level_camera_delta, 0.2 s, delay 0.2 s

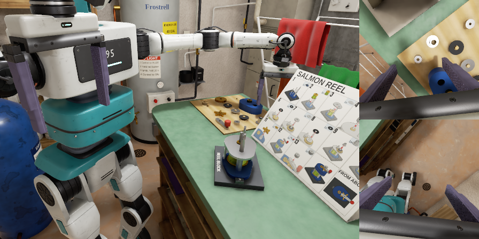R -194 186 397, 0 100 0, -53 0 -85, 128. L 409 387 932, -1 100 -1, -99 -1 15, 107. Base. Camera 476, 1 45 89, 100 -1 0

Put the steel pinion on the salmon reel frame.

R500500500 L503520501500500499500 B500500500
